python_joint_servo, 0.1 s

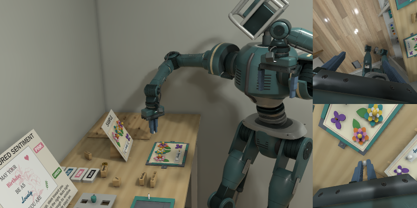R joints 22 84 -42 115 -104 75 -59, 339 -414 70, -1 -1 -100, 100 -3 -1, 12. L joints 124 59 -84 119 -56 111 -113, 319 239 408, 0 0 -100, 0 -100 0, 110. Torso joints 403. Base. Camera 1398 903 790, -60 -73 -33, -76 65 -4
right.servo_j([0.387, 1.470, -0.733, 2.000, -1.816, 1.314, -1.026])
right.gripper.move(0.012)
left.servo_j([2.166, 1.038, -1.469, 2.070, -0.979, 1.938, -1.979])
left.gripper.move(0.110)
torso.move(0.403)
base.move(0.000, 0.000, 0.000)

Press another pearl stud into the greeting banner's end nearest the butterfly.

right.servo_j([0.419, 1.345, -0.737, 2.105, -1.914, 1.434, -0.765])
right.gripper.move(0.000)
